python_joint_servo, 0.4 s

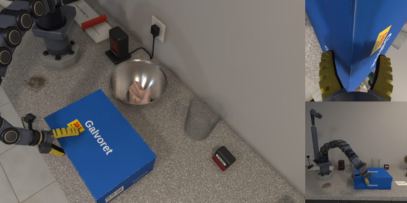R joints 56 26 23 10 29 30 -55, 193 -453 1014, 68 31 -66, 49 48 73, 66. Camera 436 -775 1733, 0 59 -81, 99 11 8
arm.servo_j([0.977, 0.447, 0.404, 0.174, 0.513, 0.522, -0.961])
arm.gripper.move(0.066)

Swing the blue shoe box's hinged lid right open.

arm.servo_j([0.971, 0.443, 0.404, 0.182, 0.505, 0.514, -0.963])
arm.gripper.move(0.064)
